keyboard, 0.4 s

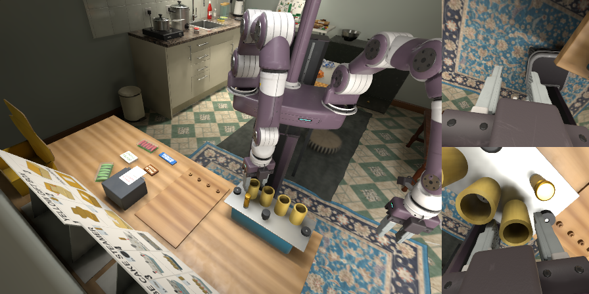R 156 612 531, 0 100 0, -97 -1 -26, 52. L 524 574 336, 0 100 0, -93 0 37, 38. Base. Camera 746, 4 64 77, 100 -6 0

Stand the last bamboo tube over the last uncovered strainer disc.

R> a3 r29 s1
